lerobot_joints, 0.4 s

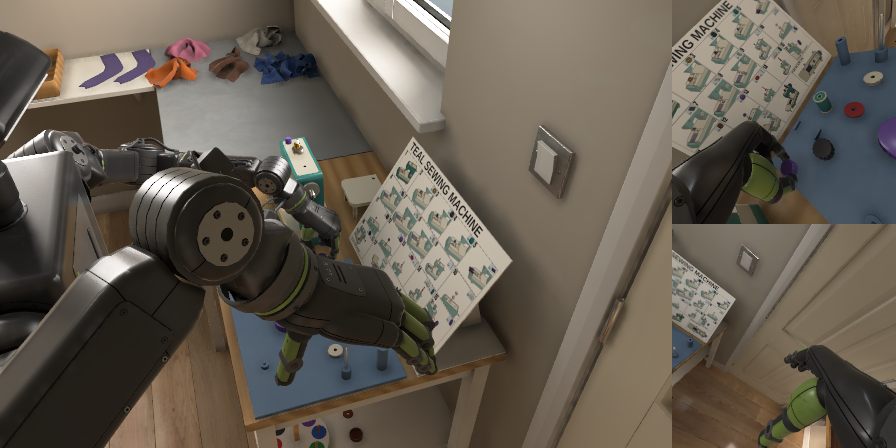R joints 8 117 32 111 -67 82 -146, 360 -335 511, 0 0 -100, 100 0 0, 96, tips 15 -12 123, 21 106 124, 4 106 125, -13 107 122, -28 104 102. L joints 28 52 -37 100 56 -56 2, 496 262 60, 0 0 -100, -88 48 0, 11, tips 15 -27 124, 16 -61 125, 6 -44 65, -10 -41 57, -21 -40 52. Torso joints 425. Base. Camera 261 -632 930, 22 73 -64, 96 -30 -1
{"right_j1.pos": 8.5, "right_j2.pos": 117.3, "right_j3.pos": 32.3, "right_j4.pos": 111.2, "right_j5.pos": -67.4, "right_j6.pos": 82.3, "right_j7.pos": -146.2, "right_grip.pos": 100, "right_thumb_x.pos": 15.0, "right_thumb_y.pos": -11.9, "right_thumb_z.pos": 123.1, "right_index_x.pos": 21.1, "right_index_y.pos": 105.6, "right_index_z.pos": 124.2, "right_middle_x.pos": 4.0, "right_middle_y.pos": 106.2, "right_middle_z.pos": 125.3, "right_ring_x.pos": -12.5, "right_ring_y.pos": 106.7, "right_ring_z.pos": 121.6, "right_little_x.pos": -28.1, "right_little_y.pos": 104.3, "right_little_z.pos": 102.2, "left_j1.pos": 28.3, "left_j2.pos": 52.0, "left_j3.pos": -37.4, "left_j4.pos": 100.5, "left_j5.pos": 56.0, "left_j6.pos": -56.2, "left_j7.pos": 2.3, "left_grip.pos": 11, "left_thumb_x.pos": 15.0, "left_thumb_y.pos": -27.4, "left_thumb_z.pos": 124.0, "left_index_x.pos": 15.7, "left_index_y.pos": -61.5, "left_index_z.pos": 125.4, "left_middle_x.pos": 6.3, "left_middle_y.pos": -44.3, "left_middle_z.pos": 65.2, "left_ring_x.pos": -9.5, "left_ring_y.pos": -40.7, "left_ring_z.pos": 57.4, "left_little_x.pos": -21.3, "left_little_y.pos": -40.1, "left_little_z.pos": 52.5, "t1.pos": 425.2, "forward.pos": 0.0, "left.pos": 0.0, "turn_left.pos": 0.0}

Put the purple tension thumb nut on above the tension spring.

{"right_j1.pos": 8.5, "right_j2.pos": 117.3, "right_j3.pos": 32.3, "right_j4.pos": 111.2, "right_j5.pos": -67.4, "right_j6.pos": 82.3, "right_j7.pos": -146.2, "right_grip.pos": 100, "right_thumb_x.pos": 14.9, "right_thumb_y.pos": -11.9, "right_thumb_z.pos": 123.1, "right_index_x.pos": 21.1, "right_index_y.pos": 105.6, "right_index_z.pos": 124.3, "right_middle_x.pos": 3.9, "right_middle_y.pos": 106.2, "right_middle_z.pos": 125.3, "right_ring_x.pos": -12.6, "right_ring_y.pos": 106.7, "right_ring_z.pos": 121.6, "right_little_x.pos": -28.2, "right_little_y.pos": 104.3, "right_little_z.pos": 102.2, "left_j1.pos": 39.7, "left_j2.pos": 51.3, "left_j3.pos": -34.8, "left_j4.pos": 101.1, "left_j5.pos": 57.7, "left_j6.pos": -69.2, "left_j7.pos": 8.8, "left_grip.pos": 0, "left_thumb_x.pos": 16.9, "left_thumb_y.pos": -45.8, "left_thumb_z.pos": 119.1, "left_index_x.pos": 18.3, "left_index_y.pos": -44.9, "left_index_z.pos": 119.0, "left_middle_x.pos": 6.3, "left_middle_y.pos": -45.2, "left_middle_z.pos": 62.6, "left_ring_x.pos": -10.5, "left_ring_y.pos": -41.8, "left_ring_z.pos": 56.0, "left_little_x.pos": -21.2, "left_little_y.pos": -40.6, "left_little_z.pos": 51.2, "t1.pos": 425.3, "forward.pos": 0.0, "left.pos": 0.0, "turn_left.pos": 0.0}
